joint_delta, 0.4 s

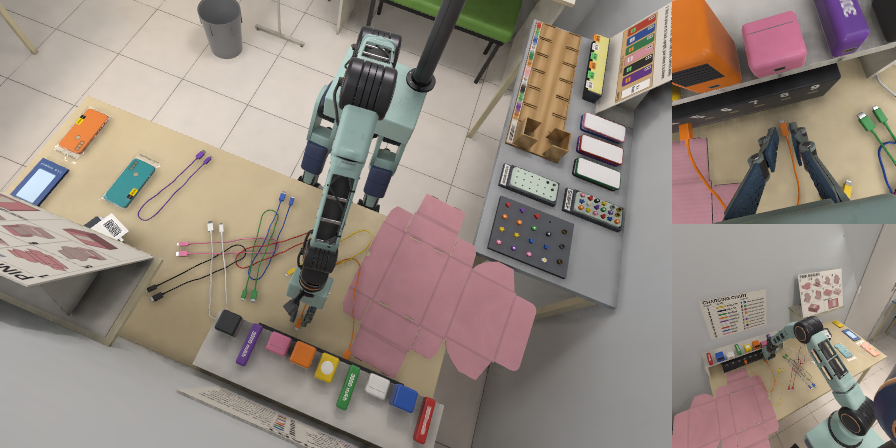R joints -8 52 -2 91 -4 17 11, 670 55 51, 35 -1 -93, -1 -100 1, 22. Torso joints 380. Base. Camera 819 102 1105, -38 -4 -92, -34 93 10

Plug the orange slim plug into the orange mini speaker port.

R504510505492497503492500 B500500500
